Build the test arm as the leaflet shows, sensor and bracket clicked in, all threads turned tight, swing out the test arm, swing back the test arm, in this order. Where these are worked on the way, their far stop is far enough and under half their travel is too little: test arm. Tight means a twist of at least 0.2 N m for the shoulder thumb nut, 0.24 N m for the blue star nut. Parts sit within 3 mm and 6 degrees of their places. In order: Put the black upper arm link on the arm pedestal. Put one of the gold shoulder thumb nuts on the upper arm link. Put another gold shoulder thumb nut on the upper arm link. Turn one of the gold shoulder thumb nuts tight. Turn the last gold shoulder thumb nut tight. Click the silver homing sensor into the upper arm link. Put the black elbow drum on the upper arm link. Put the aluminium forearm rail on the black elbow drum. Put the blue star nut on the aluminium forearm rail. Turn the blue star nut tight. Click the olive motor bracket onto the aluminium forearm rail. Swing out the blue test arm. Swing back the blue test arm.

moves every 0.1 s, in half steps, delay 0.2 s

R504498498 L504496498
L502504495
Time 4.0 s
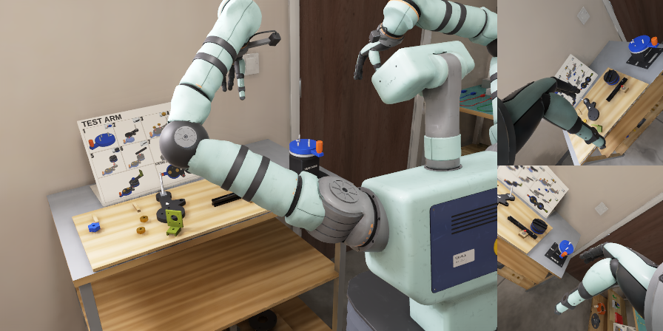C524 R571566522500600500464500593081t513490603i518589604m503590605e651543511 L486562498500600500536500407081t513510603i518411604m503410605e464568430

L500518487
L496540473
L492566458
L488586444
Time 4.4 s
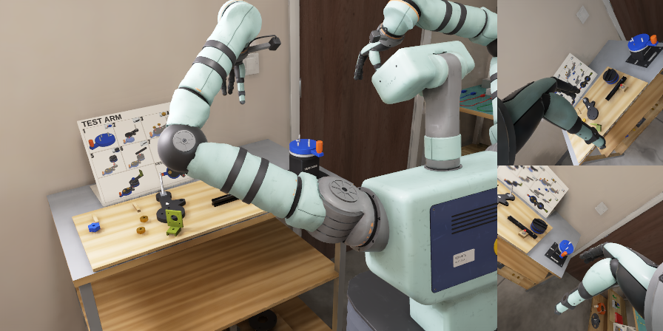C524 R572566522500600500464500593081t513490603i518589604m503590605e651543511 L485570494500600500536500407081t513510603i518411604m503410605e463571425

L486600436
L487606433
L488608435
L488602440e555512385
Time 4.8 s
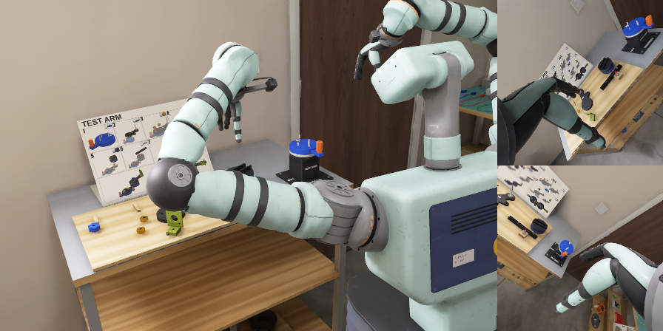C524 R571566522500600500464500593081t513490603i518589604m503590605e651543511 L482590483500600500536500407081t513510603i518411604m503410605e464578398

L488592446e551518409
L492568458
L496542471
L500520485
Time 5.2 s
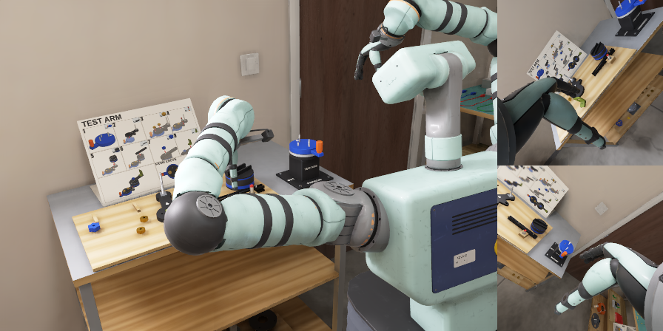C524 R572566522500600500464500593081t513490603i518589604m503590605e651543511 L479610471500600500536500407081t513510603i518411604m503410605e476581377

L502506495
hold
hold
hold
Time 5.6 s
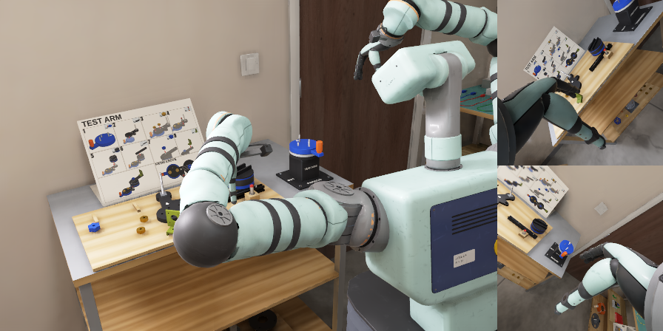C524 R572566522500600500464500593081t513490603i518589604m503590605e651543511 L478614469500600500536500407081t513510603i518411604m503410605e478581374

hold
hold
L504494498
L505492498
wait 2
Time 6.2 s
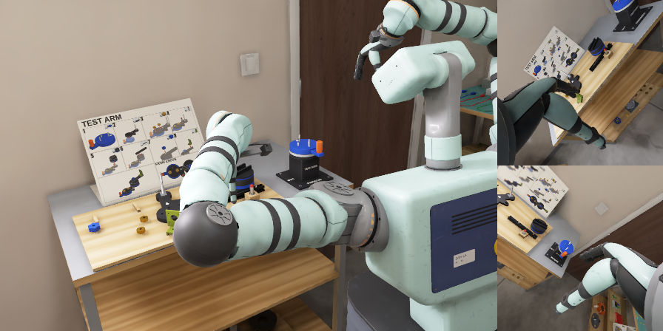C524 R572566522500600500464500593081t513490603i518589604m503590605e651543511 L478613469500600500536500407081t513510603i518411604m503410605e478581374

hold
B502503501
B506510502
B512517504
L491502500500500500500 B517524505
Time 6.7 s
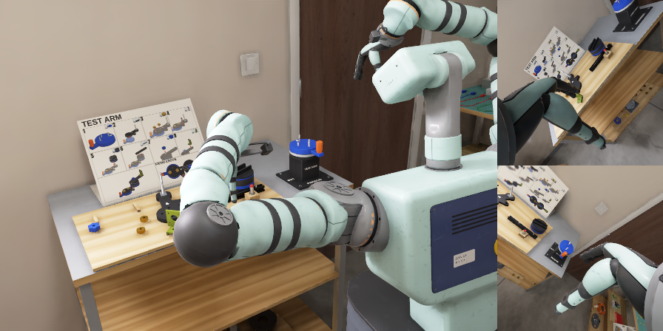C524 R571565522500600500464500593081t513490603i518589604m503590605e649543512 L478613469500600500536500407081t513510603i518411604m503410605e475581375

B521531507
B524538508
B528543509
B531547510
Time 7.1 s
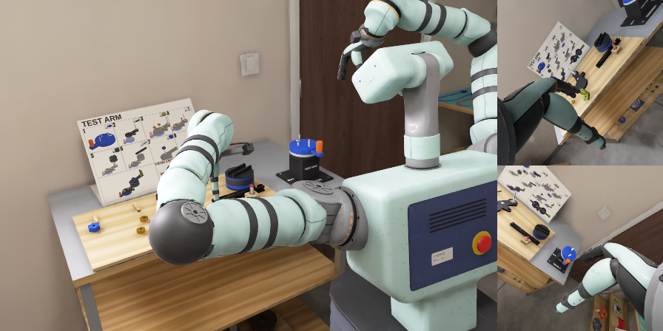C524 R555566525500600500462500593081t513490603i518589604m503590605e631543517 L463613470500600500538500407081t513510603i518411604m503410605e461581376

B534551511
B536555512
B537557513
B538558513
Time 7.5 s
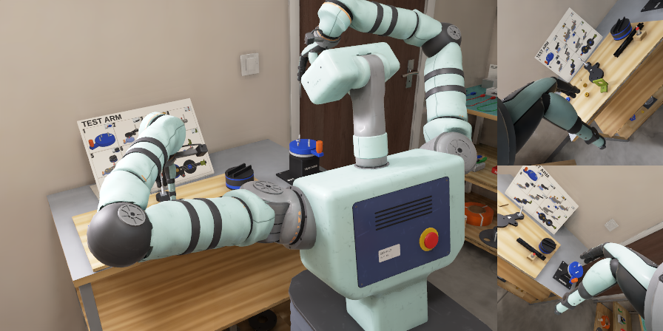C524 R523566530500600500459500591081t513490603i518589604m503590605e602543523 L433613471500600500541500409081t513510603i518411604m503410605e437581377

R500496496 B538557512
B537556512
B535554512
B534552511
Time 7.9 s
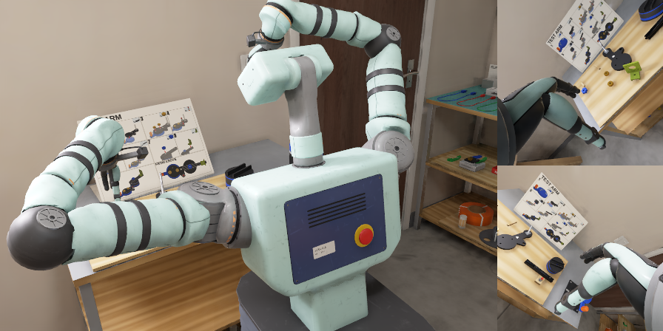C524 R492566533500600500456500590081t513490603i518589604m503590605e569543530 L404613471500600500544500410081t513510603i518411604m503410605e409581377

B532547510
B528543509
B524538508
B521531507
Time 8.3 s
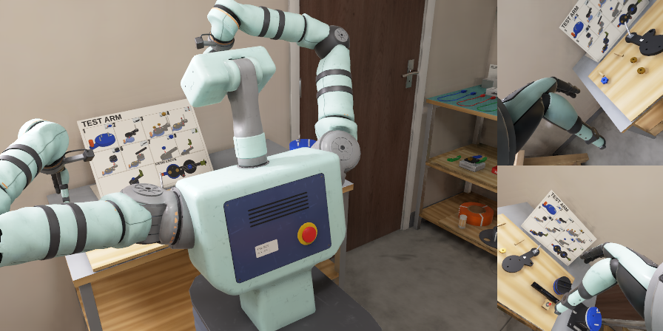C524 R463566534501600500453500588081t513490603i518589604m503590605e541543534 L377613470500600500547500412081t513510603i518411604m503410605e386581376

B516524506
B511517504
B507510502
hold
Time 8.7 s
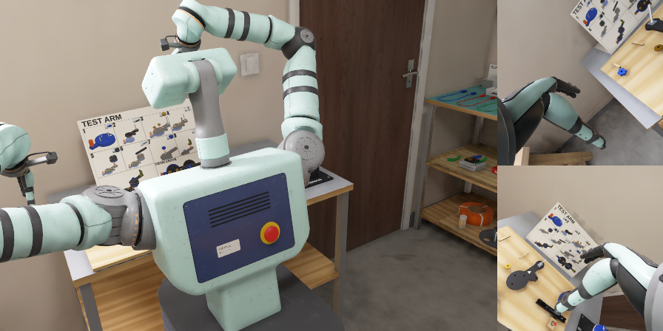C524 R445566535501600500451501587081t513490603i518589604m503590605e526543536 L361613469500600500549500413081t513510603i518411604m503410605e374581375

hold
hold
hold
hold
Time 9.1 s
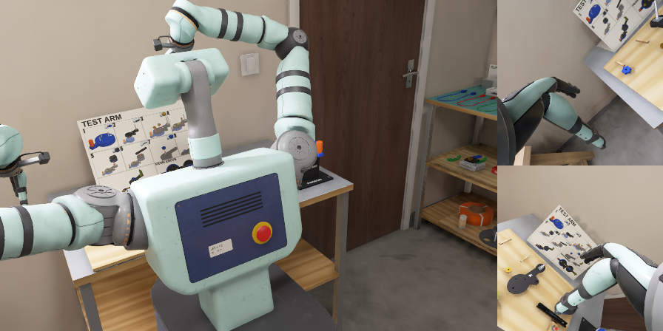C524 R445565535500600500451500587081t513490603i518589604m503590605e525543536 L360613469500600500549500413081t513510603i518411604m503410605e372581375

hold
hold
hold
R503510501500506500500
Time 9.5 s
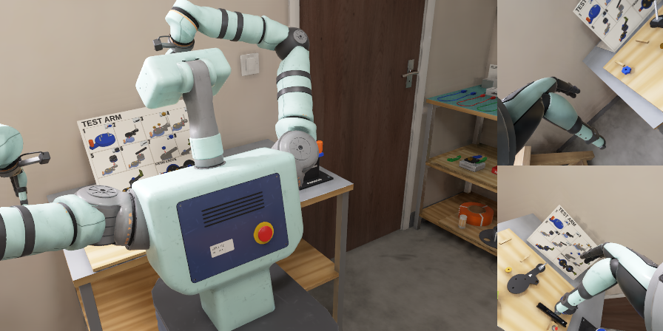C524 R444566535500600500451500587081t513490603i518589604m503590605e524543536 L359613469500600500549500413081t513510603i518411604m503410605e372581375

R498526505500516500500
R492552510500530500500
R486576513500542500500
R483596516501554502500
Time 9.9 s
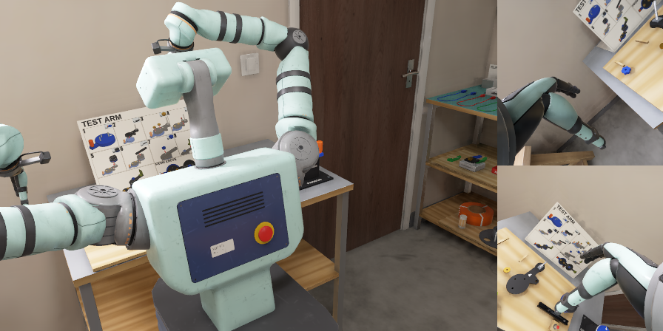C524 R443572537500600500462501593081t513490603i518589604m503590605e522544537 L360613469500600500549500413081t513510603i518411604m503410605e373581375

R481610522501562502500
R481614522502564499500
R481616522502564499500
R481616522503566501500
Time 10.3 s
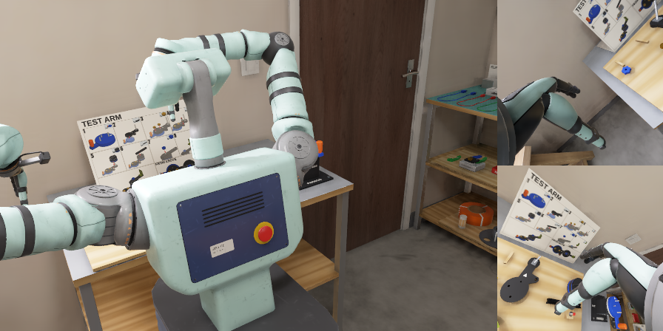C524 R438596541500600500506500600081t513490603i518589604m503590605e508548540 L359613469500600500549500413081t513510603i518411604m503410605e372581375

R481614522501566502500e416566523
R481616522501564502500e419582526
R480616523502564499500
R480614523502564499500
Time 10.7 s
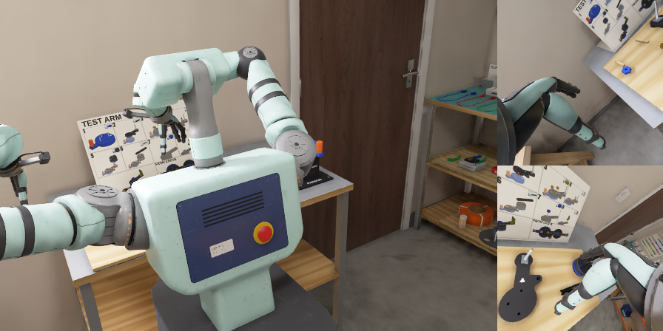C524 R433623546501600501554499584081t513490603i518589604m503590605e490562545 L359613469500600500549500413081t513510603i518411604m503410605e373581375

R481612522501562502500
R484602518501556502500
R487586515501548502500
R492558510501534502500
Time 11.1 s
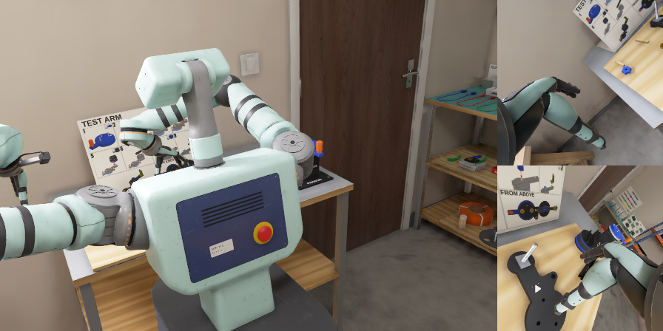C524 R428648551502600501586498550081t513490603i518589604m503590605e476581547 L359613469500600500549500413081t513510603i518411604m503410605e373581375

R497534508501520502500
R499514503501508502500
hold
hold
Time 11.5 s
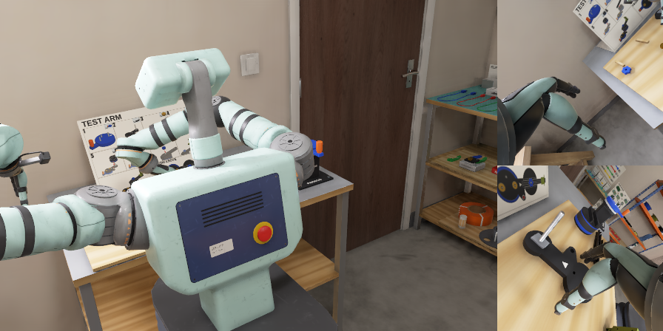C524 R427657553502600501594498534081t513490603i518589604m503590605e473590547 L359613469500600500549500413081t513510603i518411604m503410605e373581375

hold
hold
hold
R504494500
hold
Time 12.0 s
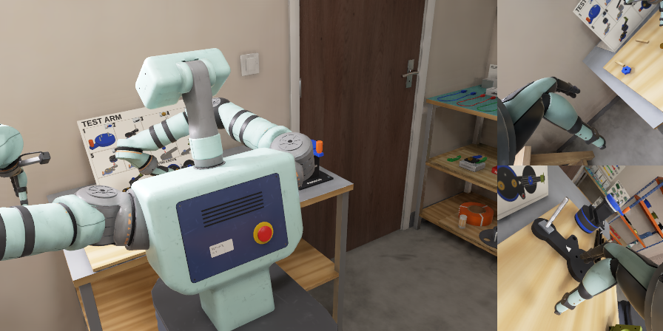C524 R427657553502600501594498534081t513490603i518589604m503590605e473590547 L359613469500600500549500413081t513510603i518411604m503410605e373581375

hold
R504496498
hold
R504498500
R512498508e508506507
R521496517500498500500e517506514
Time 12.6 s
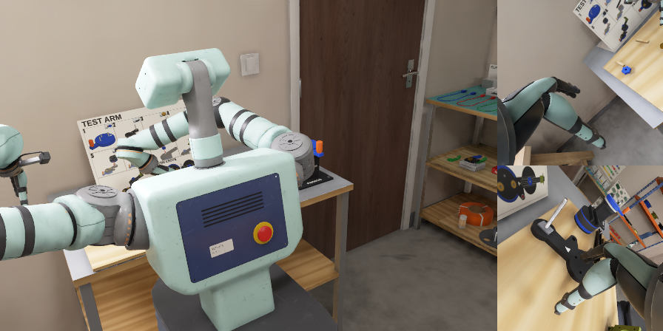C524 R427657553502600501594498534081t513490603i518589604m503590605e473590547 L359613469500600500549500413081t513510603i518411604m503410605e373581375

R537496534
R553496548500496500500
R560498554500494500500
R557498553
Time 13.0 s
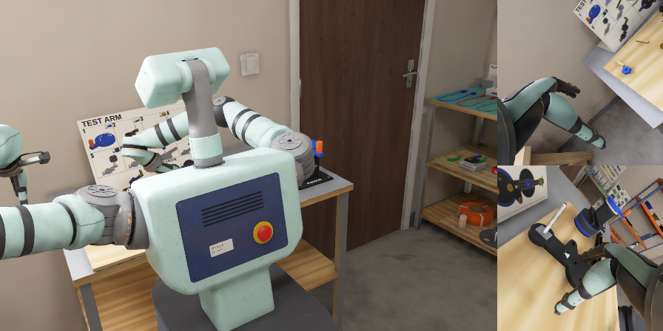C524 R433657559502600501593498536081t513490603i518589604m503590605e481589552 L359613469500600500549500413081t513510603i518411604m503410605e373581375

R542496538500496500500
R526496523
R514496511
hold
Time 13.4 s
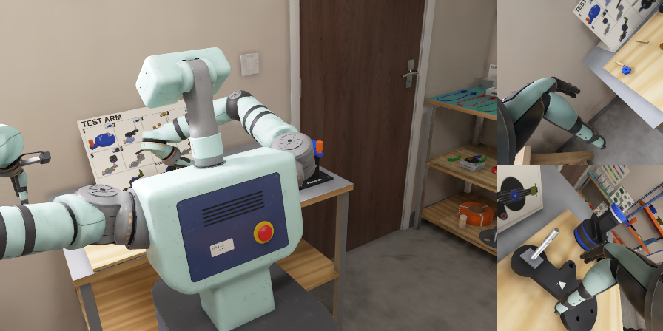C524 R443657569501600500592499539081t513490603i518589604m503590605e490587556 L360613469500600500549500413081t513510603i518411604m503410605e373581375

hold
hold
R502502499
R500508500
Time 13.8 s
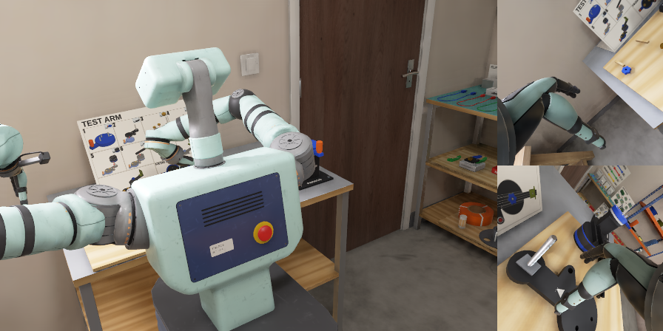C524 R444657570502600501592498539081t513490603i518589604m503590605e490587556 L359613469500600500549500413081t513510603i518411604m503410605e373581375

R500518500502500499500
R499526498
R501530497
R502526499
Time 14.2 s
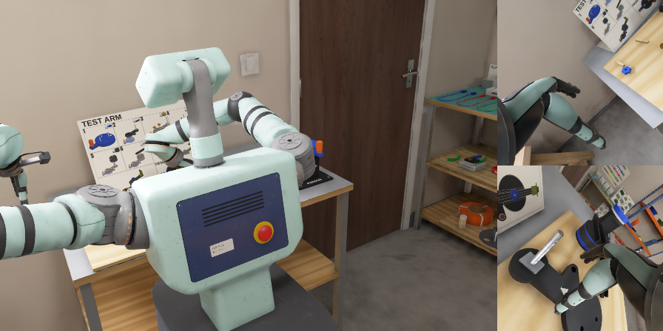C524 R443662570502600501592497539081t513490603i518589604m503590605e488590556 L359613469500600500549500413081t513510603i518411604m503410605e373581375

R503516501
R504508498
R504502498
hold
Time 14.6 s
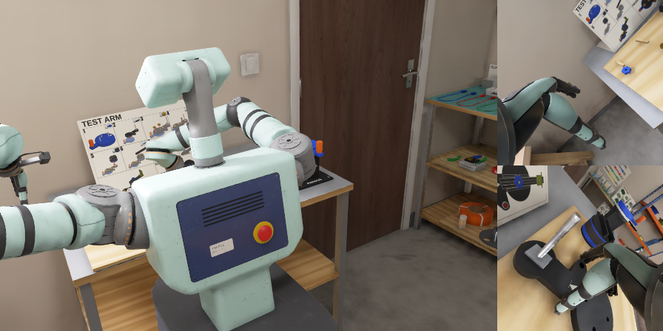C524 R443665570502600501592497539081t513490603i518589604m503590605e488593557 L359613469500600500549500413081t513510603i518411604m503410605e373581375

R502498499
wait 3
Rt500505501i500495501m500494500
Rt500511501i500489501m500489500
Rt500506502i500496501m500497500
Rt500515503i500491502m500496501
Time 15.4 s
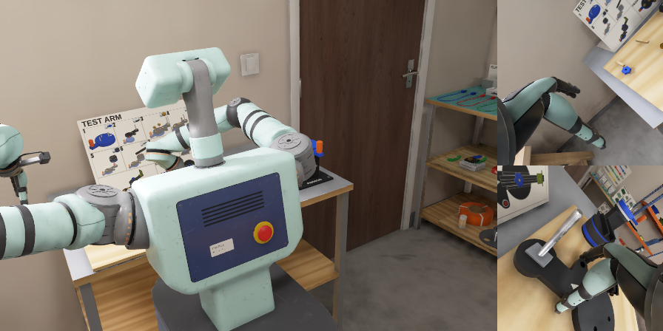C524 R443666570502600501592498539077t513494604i518583605m503584605e488594557 L359613469500600500549500413081t513510603i518411604m503410605e373581375

Rt501528502i499483502m500493500
Rt501536500i499477502m500489500
Ri499477501
Rt501533499i499476501m501489500
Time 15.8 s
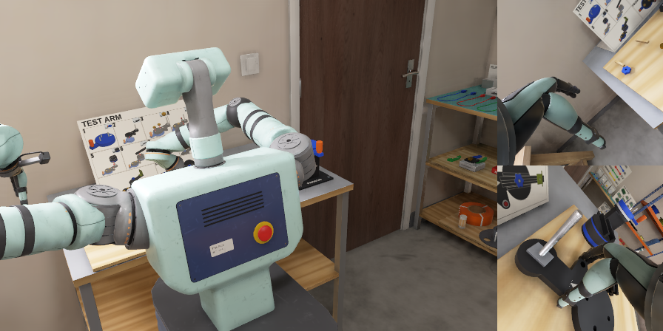C524 R443666570502600501592498539071t513499606i519582606m503582606e488594557 L359613469500600500549500413081t513510603i518411604m503410605e373581375

R504494500
R504488500
R502472499
R501450497
R503426497e506458495
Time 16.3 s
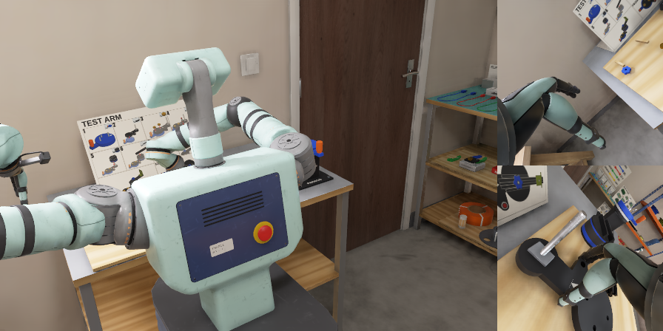C524 R443663570502600501592498539071t513499606i519582606m503582606e488592556 L359613469500600500549500413081t513510603i518411604m503410605e373581375

R504408498
R504398498
R502394499
R502396499
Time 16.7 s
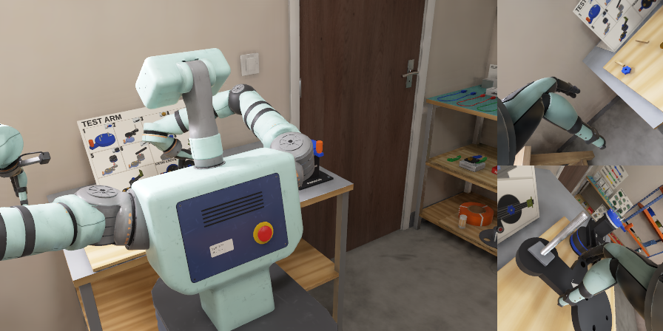C524 R443645570502600502592498539071t512499606i519582606m503582606e491579554 L359613469500600500549500413081t513510603i518411604m503410605e373581375

R504400498
R504418498
R502444499
R502468499t503532499i497476501m501488500
